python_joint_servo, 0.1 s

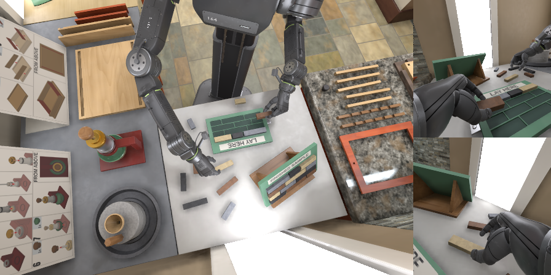R joints 63 10 -85 56 99 -36 -3, 572 90 61, -29 38 -88, 76 65 3, 18, tips 12 18 104, 13 61 105, 5 36 62, -8 34 55, -18 33 50. L joints -50 -1 18 138 48 -33 3, 301 232 72, 45 -48 -75, -87 -43 -24, 9, tips 13 -24 104, 13 -54 105, 6 -37 53, -8 -35 48, -18 -34 44. Torso joints 844. Base. Camera 718 96 938, -27 -8 -96, -29 96 0
right.servo_j([1.106, 0.181, -1.475, 0.983, 1.727, -0.625, -0.050])
right.gripper.move(0.018)
right.move_thumb(0.012, 0.018, 0.104)
right.move_index(0.013, 0.061, 0.105)
right.move_middle(0.005, 0.036, 0.062)
right.move_ring(-0.008, 0.034, 0.055)
right.move_little(-0.018, 0.033, 0.050)
left.servo_j([-0.880, -0.013, 0.312, 2.413, 0.845, -0.572, 0.055])
left.gripper.move(0.009)
left.move_thumb(0.013, -0.024, 0.104)
left.move_index(0.013, -0.054, 0.105)
left.move_middle(0.006, -0.037, 0.053)
left.move_ring(-0.008, -0.035, 0.048)
left.move_little(-0.018, -0.034, 0.044)
torso.move(0.844)
base.move(0.000, 0.000, 0.000)

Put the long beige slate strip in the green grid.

right.servo_j([1.058, 0.089, -1.380, 0.770, 1.869, -0.710, -0.293])
right.move_index(0.013, 0.060, 0.105)
right.move_little(-0.017, 0.033, 0.050)
left.servo_j([-0.783, -0.020, 0.182, 2.310, 0.635, -0.433, 0.128])
left.gripper.move(0.000)
left.move_thumb(0.014, -0.035, 0.101)
left.move_index(0.015, -0.043, 0.102)
left.move_ring(-0.008, -0.035, 0.047)
